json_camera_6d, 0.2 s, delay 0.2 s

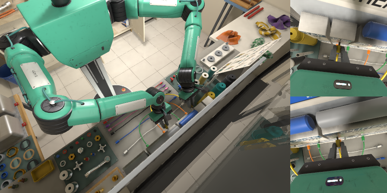R 107 153 716, 31 74 59, -79 55 -27, 15. L 267 49 770, 31 73 61, -77 57 -28, 15. Base. Camera 923, 0 -45 -89
{"right": {"position": [0.107, 0.153, 0.716], "rotation": [0.530, 0.384, -0.756, -0.788, 0.551, -0.273], "gripper": 0.015}, "left": {"position": [0.267, 0.049, 0.770], "rotation": [0.549, 0.382, -0.743, -0.775, 0.566, -0.282], "gripper": 0.015}, "base": [0.000, 0.000, 0.000]}

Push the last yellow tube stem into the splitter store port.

{"right": {"position": [0.111, 0.157, 0.713], "rotation": [0.528, 0.381, -0.759, -0.789, 0.551, -0.272], "gripper": 0.000}, "left": {"position": [0.270, 0.053, 0.767], "rotation": [0.549, 0.381, -0.744, -0.775, 0.565, -0.282], "gripper": 0.000}, "base": [0.000, 0.000, 0.000]}
